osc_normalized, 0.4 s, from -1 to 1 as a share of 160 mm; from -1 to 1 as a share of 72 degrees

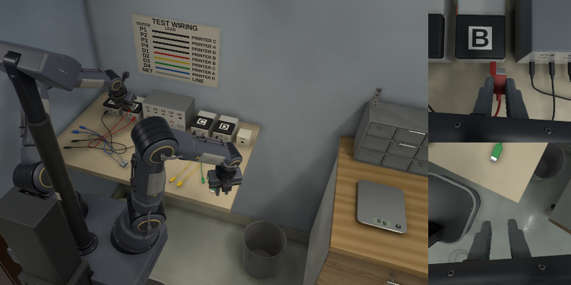R 274 -386 135, 18 11 -98, 50 -87 0, 22. L 638 174 116, 42 -3 -91, -8 -100 0, 15. Base. Camera -548 -595 1116, 72 21 -66, 31 -95 3

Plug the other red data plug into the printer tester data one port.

[0.000, -0.002, -0.001, 0.000, 0.000, 0.000, 0.61, 0.007, -0.362, -0.056, -0.002, 0.000, 0.048, 1.00, 0.000, 0.000, 0.000]
